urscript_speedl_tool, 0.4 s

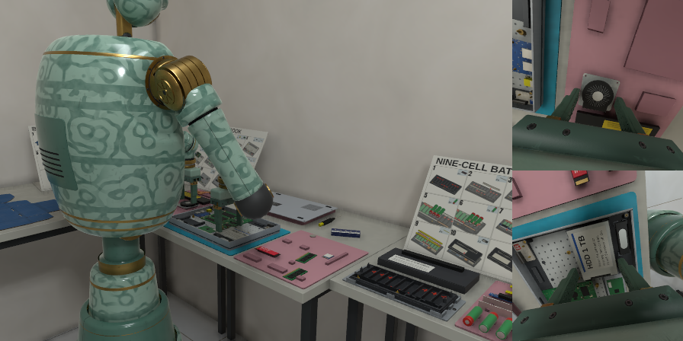R -78 462 1261, 0 100 0, -72 0 -69, 72. L -253 468 1561, 1 100 0, -71 0 70, 64. Base. Camera 506, 0 22 97, 100 -1 0

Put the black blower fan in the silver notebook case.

speedl(in_tool([0.147, -0.033, -0.040, 0.01, 0.00, 0.81]), a=5) # right
rq_move(113) # right
speedl(in_tool([-0.001, 0.002, 0.024, 0.00, 0.01, 0.00]), a=5) # left
rq_move(200) # left
set_base([0.000, 0.000, 0.000])
